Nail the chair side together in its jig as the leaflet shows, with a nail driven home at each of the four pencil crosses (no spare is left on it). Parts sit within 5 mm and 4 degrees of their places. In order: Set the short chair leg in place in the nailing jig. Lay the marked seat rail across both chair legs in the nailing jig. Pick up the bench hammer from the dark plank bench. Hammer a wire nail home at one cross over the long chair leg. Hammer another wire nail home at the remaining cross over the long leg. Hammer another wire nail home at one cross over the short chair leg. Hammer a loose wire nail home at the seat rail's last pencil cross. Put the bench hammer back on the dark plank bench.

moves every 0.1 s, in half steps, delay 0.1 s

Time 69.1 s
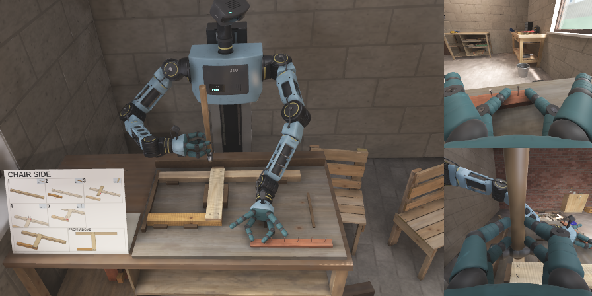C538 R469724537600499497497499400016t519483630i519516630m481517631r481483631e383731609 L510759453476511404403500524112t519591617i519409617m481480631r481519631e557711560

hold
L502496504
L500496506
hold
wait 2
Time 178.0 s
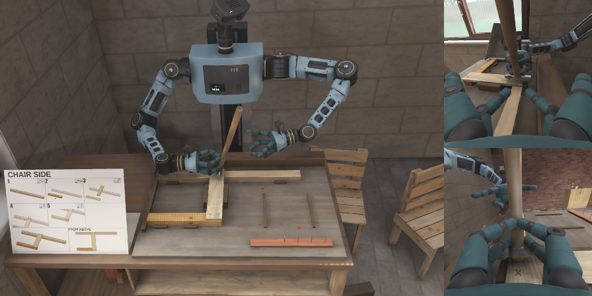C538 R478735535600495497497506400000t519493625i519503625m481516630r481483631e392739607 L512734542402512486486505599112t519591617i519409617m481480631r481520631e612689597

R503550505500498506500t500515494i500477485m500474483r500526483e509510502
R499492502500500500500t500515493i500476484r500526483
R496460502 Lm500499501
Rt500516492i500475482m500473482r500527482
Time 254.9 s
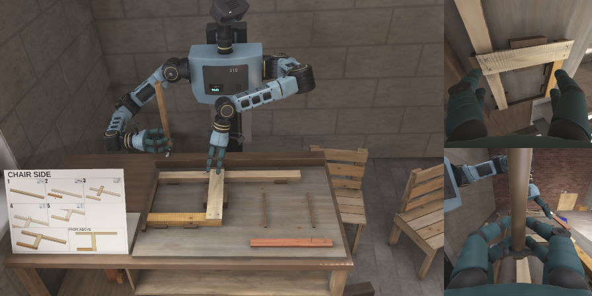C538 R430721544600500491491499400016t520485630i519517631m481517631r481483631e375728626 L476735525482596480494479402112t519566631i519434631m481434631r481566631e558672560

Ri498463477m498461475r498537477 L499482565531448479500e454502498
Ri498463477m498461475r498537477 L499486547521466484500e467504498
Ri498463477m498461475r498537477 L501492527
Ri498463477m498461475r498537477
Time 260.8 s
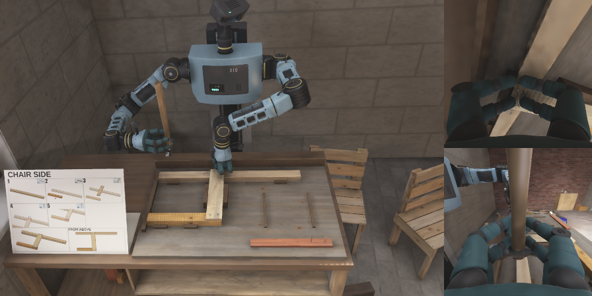C538 R430721544600500491491499400016t520485630i519517631m481517631r481483631e375728625 L480762540494600498530500405000t519508609i519492609m481491608r481509608e556685558

Ri498463476m498461475r498537477 Lt500497500m500504501r500496501
Ri498463476m498461475r498537477 Lt500499499i500501499m500501500r500499500
Ri498463476m498461475r498537477 Lt500498498i500504498m500502499r500498499
Ri498463476m498461475r498537477
Ri498463476m498461475r498537477 Li500504498
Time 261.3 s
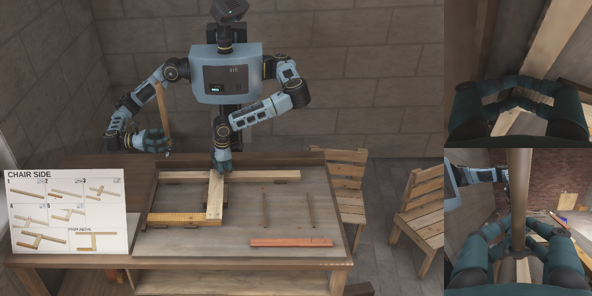C538 R430721544600500491491499400016t520485630i519517631m481517631r481483631e375728625 L480762540494600498530500405000t519506609i519493610m481493608r481506608e556685558

Ri498463476m498461475r498537477
Ri498463476m498461475r498537477 Li500503497
Ri498463476m498461475r498537477
Ri498463476m498461475r498537477 L503498503i500502498
Ri498463476m498461475r498537477 L503496503
Ri498463476m498461475r498537477 L503492503t500499498
Ri498463476m498461475r498537477 L502486501t500499499i500502498
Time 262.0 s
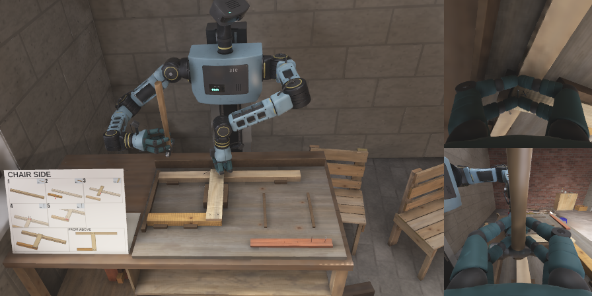C538 R430721544600500491491499400016t520485630i519517631m481517631r481483631e375728625 L480762540494600498530500405000t519506609i519493609m481493608r481506608e556685558

Ri498463476m498461475r498537477 L502482501t500499499
Ri498463476m498461475r498537477 L503482503
Ri498463476m498461475r498537477 L503486503t500499499
Ri498463476m498461475r498537477 L503490503
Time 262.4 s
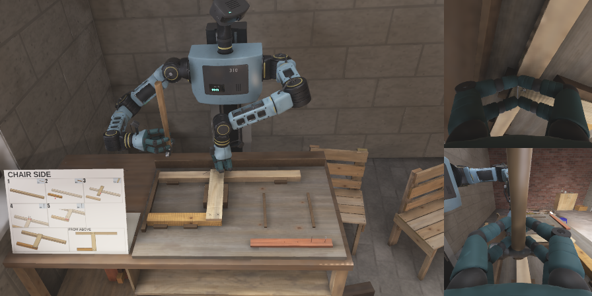C538 R430721544600500491491499400016t520485630i519517631m481517631r481483631e375728626 L481759540494600498530500405000t519506609i519493609m481493609r481506609e556683558

Ri498463476m498461475r498537477
Ri498463476m498461475r498537477 Li500501499
Ri498463476m498461475r498537477
Ri498463476m498461475r498537477
Ri498463476m498461475r498537477
Ri498463476m498461475r498537477 Lt500501499i500500499m500501499r500499499
Ri498463476m498461475r498537477 L505500504501500498500t500505500i500496500m500497500r500503500
Ri498463476m498461475r498537477 L509500505t500508500i500492500m500494500r500507500
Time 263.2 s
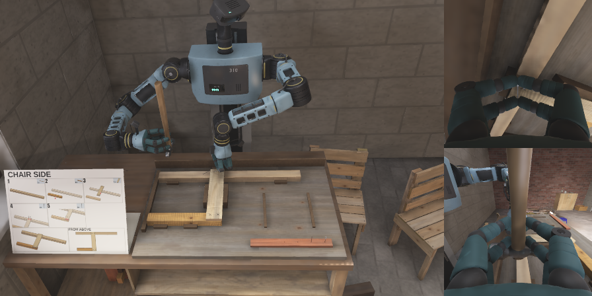C538 R430721544600500491491499400016t520485630i519517631m481517631r481483631e375728626 L481758540494600498530500405000t519506609i519493609m481493609r481506609e556683558

Ri498463476m498461475r498537477 L516502506501500496500t500508501i500492501m500493501r500507501
Ri498463476m498461475r498537477 L520502507502500494500
Ri498463476m498461475r498537477 L522502508502500491500t500502500i500498500r500503500
Ri498463476m498461475r498537477 L519504508m500499500
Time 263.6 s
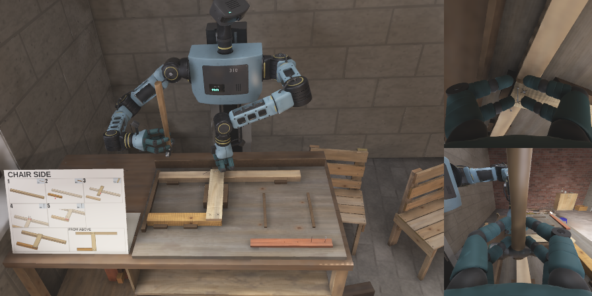C538 R430721544600500491491499400016t520485630i519517631m481517631r481483631e375728626 L483759540496600499530500405013t519515609i519485609m481487609r481513609e557683558

Ri498463476m498461475r498537477 L516506506502500494500t500499500
Ri498463476m498461475r498537477 L512508505501500496500
Ri498463476m498461475r498537477 L507510504i500501500
Ri498463476m498461475r498537477 L503508503
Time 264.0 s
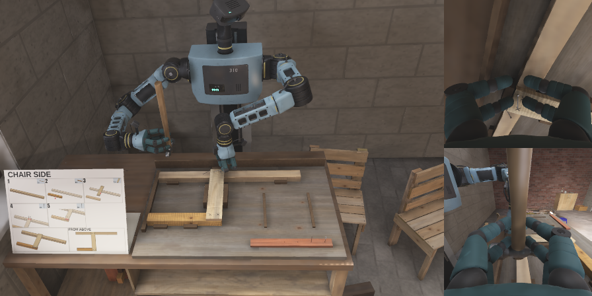C538 R430721544600500491491499400016t520485630i519517631m481517631r481483631e375728626 L485760541500600500530500405013t519515609i519485609m481486609r481514609e557683558

Ri498463476m498461475r498537477 L503506503
Ri498463476m498461475r498537477 L503504503
Ri498463476m498461475r498537477 L503504503
Ri498463476m498461475r498537477
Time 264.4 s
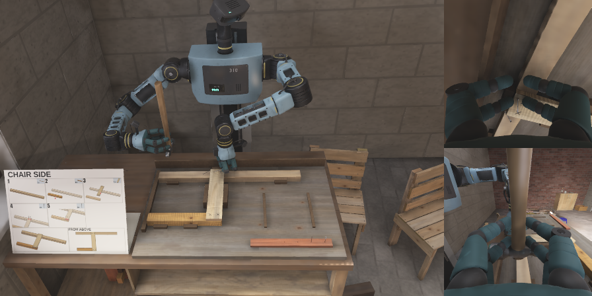C538 R430721544600500491491499400016t520485630i519517631m481517631r481483631e375728626 L486761541501600500530500405012t519514609i519486609m481486609r481514609e557684558

Ri498463476m498461475r498537477
Ri498463476m498461475r498537477
Ri498463476m498461475r498537477 Lr500500501
Ri498463476m498461475r498537477
Ri498463476m498461475r498537477 Lt500499500i500501500m500501500
Ri498463476m498461475r498537477 Lt500495500i500505500m500505500r500496501
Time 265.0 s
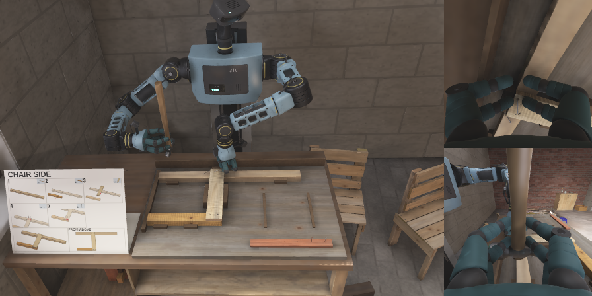C538 R430721544600500491491499400016t520485630i519517631m481517631r481483631e375728625 L486761541500600500530500405012t519514609i519486609m481486609r481514609e557684558

Ri498463476m498461475r498537477
Ri498463476m498461475r498537477 Lt500495500i500505500m500505500r500495500
Ri498463476m498461475r498537477 L502500501t500495500i500505500m500500499r500495500
Ri498463476m498461475r498537477 Lt500495500i500505500m500500499r500495500
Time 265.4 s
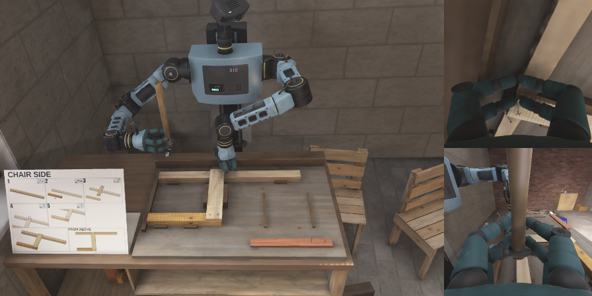C538 R430721544600500491491499400016t520485630i519517631m481517631r481483631e375728626 L486761541500600500530500404002t519509609i519491609m481490610r481510609e557684558

Ri498463476m498461475r498537477 Lt500496500i500504500r500495500
Ri498463476m498461475r498537477 Lt500500499i500501499m500503499r500500499
Ri498463476m498461475r498537477 Lt500500498i500501498m500504498r500501499
Ri498463476m498461475r498537477 Lt500498498i500503497m500506498r500499499
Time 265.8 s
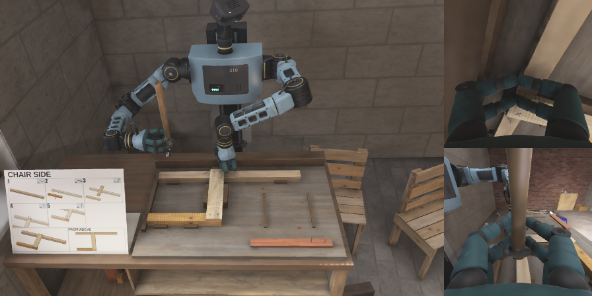C538 R430721544600500491491499400016t520485630i519517631m481517631r481483631e375728625 L486762541500600500530500404000t519507609i519493610m481489609r481506608e557684558

Ri498463476m498461475r498537477 Li500503498
Ri498463476m498461475r498537477
Ri498463476m498461475r498537477
Ri498463476m498461475r498537477
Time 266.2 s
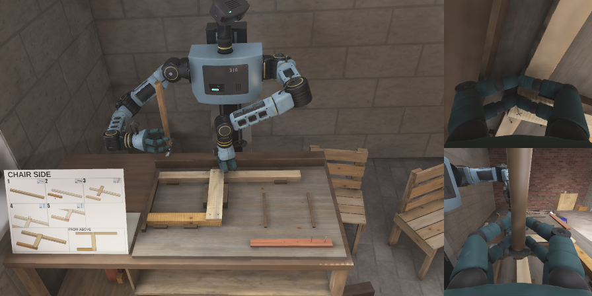C538 R430721544600500491491499400016t520485630i519517631m481517631r481483631e375728625 L486762542500600500529500404000t519506609i519493609m481491610r481505607e557684558

Ri498463476m498461475r498537477
Ri498463476m498461475r498537477
Ri498463476m498461475r498537477 Lt500499499
Ri498463476m498461475r498537477
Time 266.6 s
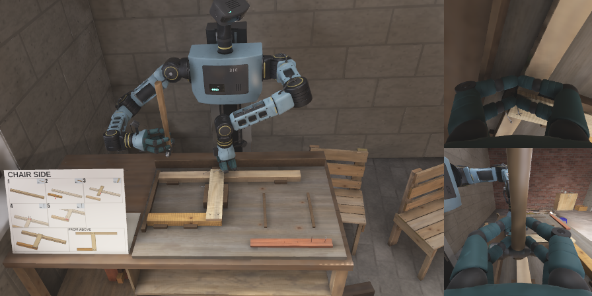C538 R430721544600500491491499400016t520485630i519517631m481517631r481483631e375728625 L486762542500600500529500404000t519506609i519493609m481491610r481505607e557684558

Ri498463476m498461475r498537477 Li500502499
Ri498463476m498461475r498537477
Ri498463476m498461475r498537477
Ri498463476m498461475r498537477 Lt500499499
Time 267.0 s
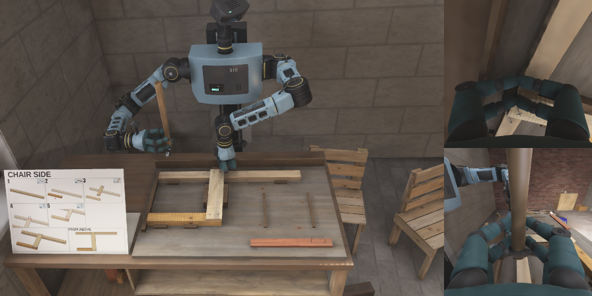C538 R430721544600500491491499400016t520485630i519517631m481517631r481483631e375728625 L486762542500600500529500404000t519506609i519493609m481491610r481505607e557684558

Ri498463476m498461475r498537477
Ri498463476m498461475r498537477
Ri498463476m498461475r498537477
Ri498463476m498461475r498537477
Ri498463476m498461475r498537477
Ri498463476m498461475r498537477 L503498500
Ri498463476m498461475r498537477 L503496500
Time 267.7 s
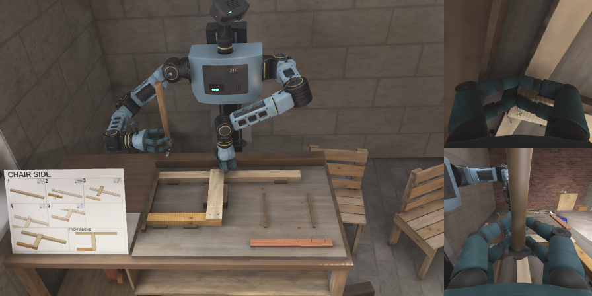C538 R430721544600500491491499400016t520485630i519517631m481517631r481483631e375728625 L486761542500600500529500404000t519506609i519493609m481491610r481505607e557684558

Ri498463476m498461475r498537477 L503494500
Ri498463476m498461475r498537477
Ri498463476m498461475r498537477 L503494500t500500499
Ri498463476m498461475r498537477 Li500501498
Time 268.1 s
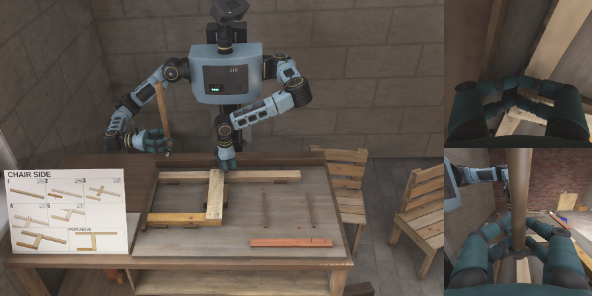C538 R430721544600500491491499400016t520485630i519517631m481517631r481483631e375728625 L486761541501600500529500404000t519506609i519493609m481491610r481505607e557684558

Ri498463476m498461475r498537477
Ri498463476m498461475r498537477 Li500501499
Ri498463476m498461475r498537477 Lt500499500
Ri498463476m498461475r498537477
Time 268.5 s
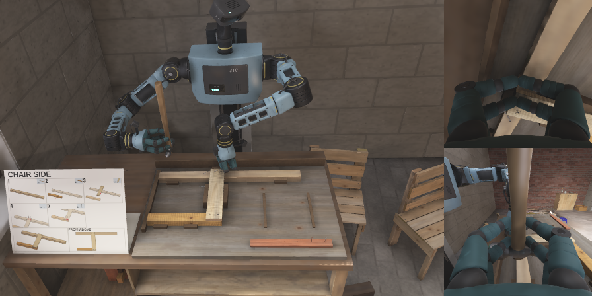C538 R430721544600500491491499400016t520485630i519517631m481517631r481483631e375728625 L486761541501600500530500405000t519507608i519493608m481492609r481505608e557683558

Ri498463476m498461475r498537477 L502498501
Ri498463476m498461475r498537477 Li500502499
Ri498463476m498461475r498537477 L503498503t500499499
Ri498463476m498461475r498537477 L506498505500498500500
Ri498463476m498461475r498537477 L509498508501496498500
Ri498463476m498461475r498537477 L513498509501494496500
Ri498463476m498461475r498537477 L513500509
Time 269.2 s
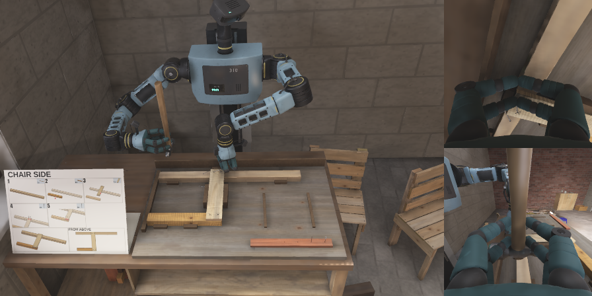C538 R430721544600500491491499400016t520485630i519517631m481517631r481483631e375728626 L486761542501600500531500405000t519507608i519493608m481492609r481505608e558683558

Ri498463476m498461475r498537477 L509502508500496497500
Ri498463476m498461475r498537477
Ri498463476m498461475r498537477 L502502501
Ri498463476m498461475r498537477 L497502500
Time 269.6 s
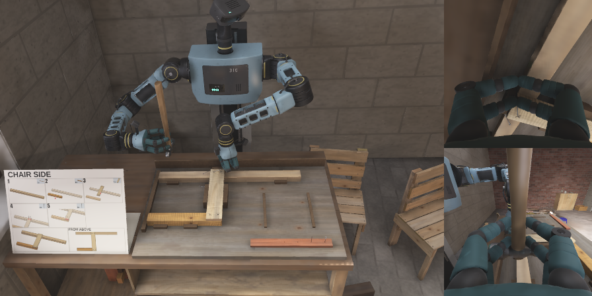C538 R430721544600500491491499400016t520485630i519517631m481517631r481483631e375728626 L488761543503600501533500406000t519507608i519493608m481492609r481505608e558683558

Ri498463476m498461475r498537477 L494502500
Ri498463476m498461475r498537477 L493500499
Ri498463476m498461475r498537477 L491500498
Ri498463476m498461475r498537477 L491498498
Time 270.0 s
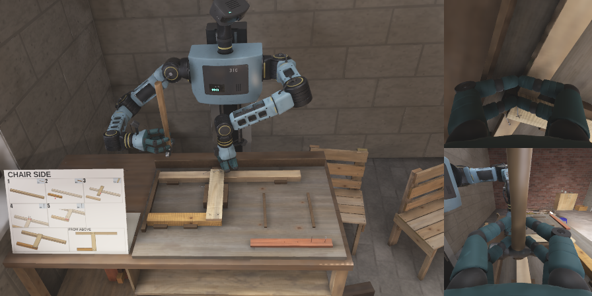C538 R430721544600500491491499400016t520485630i519517631m481517631r481483631e375728626 L487761542503600501533500406000t519507608i519493608m481492609r481505608e557683558

Ri498463476m498461475r498537477 L491498498
Ri498463476m498461475r498537477 L490498497
Ri498463476m498461475r498537477 L490500497
Ri498463476m498461475r498537477 L490500494
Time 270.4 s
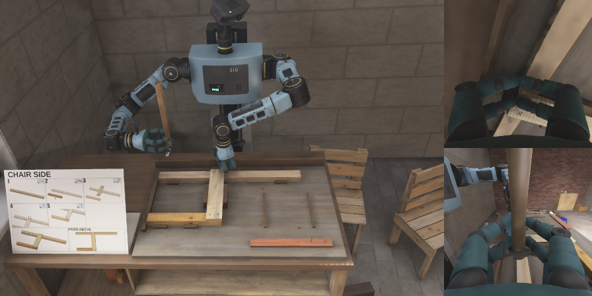C538 R430721544600500491491499400016t520485630i519517631m481517631r481483631e375728625 L485761542503600501533500406000t519507608i519493608m481491610r481505608e555684558

Ri498463476m498461475r498537477 L490500494
Ri498463476m498461475r498537477 L491498495
Ri498463476m498461475r498537477 L491498495
Ri498463476m498461475r498537477
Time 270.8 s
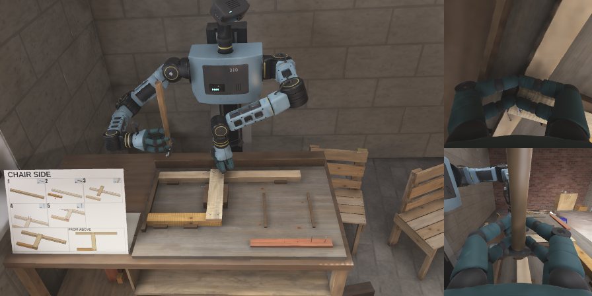C538 R430721544600500491491499400016t520485630i519517631m481517631r481483631e375728625 L483761542503600501533500406000t519507608i519493608m481489611r481505607e552684558

Ri498463476m498461475r498537477 L497500495
Ri498463476m498461475r498537477
Ri498463476m498461475r498537477
Ri498463476m498461475r498537477
